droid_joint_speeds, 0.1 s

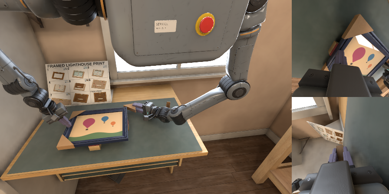R joints -1 20 -79 78 33 20 109, 280 92 59, 66 75 -10, -6 -8 -100, 21. L joints -43 99 -35 112 1 0 120, 176 457 79, 16 -27 -95, 33 -89 31, 0. Torso joints 705. Base. Camera -423 144 598, 82 -14 -55, -18 -98 -2

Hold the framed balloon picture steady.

[-0.03, -0.09, 0.00, -0.13, 0.06, 0.19, -0.01, 0.83, 0.00, 0.00, 0.00, 0.00, 0.00, 0.00, 0.00, 0.98, 0.000, 0.000, 0.000, 0.00]
